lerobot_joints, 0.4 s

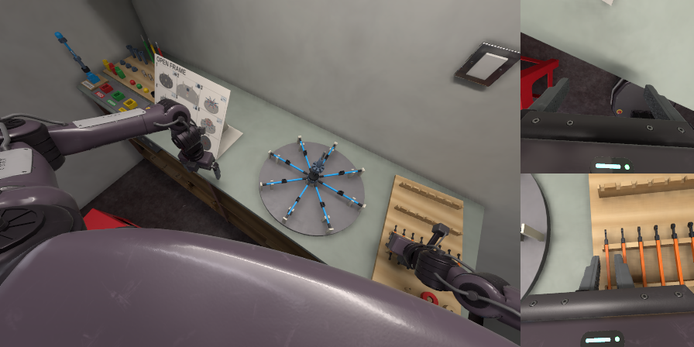R joints 87 87 -147 120 3 -39 -78, 371 -379 823, 55 -13 -83, -23 -97 0, 20. L joints 58 62 -82 93 -71 -15 118, 436 332 829, 0 0 -100, 0 -100 0, 110. Torso joints 788. Base. Camera 119 17 1482, 49 13 -86, 26 -96 0
{"right_j1.pos": 87.2, "right_j2.pos": 87.0, "right_j3.pos": -146.6, "right_j4.pos": 120.1, "right_j5.pos": 3.3, "right_j6.pos": -39.5, "right_j7.pos": -78.2, "right_grip.pos": 19, "left_j1.pos": 58.3, "left_j2.pos": 61.9, "left_j3.pos": -81.6, "left_j4.pos": 93.3, "left_j5.pos": -70.5, "left_j6.pos": -15.4, "left_j7.pos": 117.6, "left_grip.pos": 100, "t1.pos": 787.6, "forward.pos": 0.0, "left.pos": 0.0, "turn_left.pos": 0.0}

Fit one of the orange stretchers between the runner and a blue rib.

{"right_j1.pos": 77.2, "right_j2.pos": 82.0, "right_j3.pos": -141.4, "right_j4.pos": 116.1, "right_j5.pos": 8.9, "right_j6.pos": -39.1, "right_j7.pos": -77.3, "right_grip.pos": 19, "left_j1.pos": 58.3, "left_j2.pos": 61.9, "left_j3.pos": -81.6, "left_j4.pos": 93.3, "left_j5.pos": -70.5, "left_j6.pos": -15.4, "left_j7.pos": 117.6, "left_grip.pos": 100, "t1.pos": 787.4, "forward.pos": 0.0, "left.pos": 0.0, "turn_left.pos": 0.0}
